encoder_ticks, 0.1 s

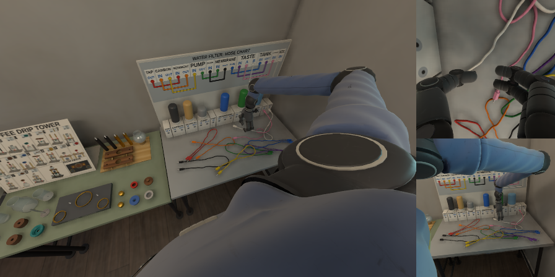R joints 56 76 -82 87 -65 -7 -68, 598 -725 60, 0 -1 -100, -97 23 0, 32, tips 0 -28 158, 15 27 160, -15 27 160. Torso joints 876. Base. Head -34 52. Camera 117 -54 905, 51 -35 -79, -57 -82 0
2684,2912,1118,3037,1313,1964,1279,32,0,-28,158,15,27,160,-15,27,160,876,0,0,2048,1656,2636

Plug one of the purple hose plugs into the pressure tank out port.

2685,2922,1130,3052,1299,1961,1355,26,0,-25,158,15,24,160,-15,24,160,876,0,0,2048,1656,2636
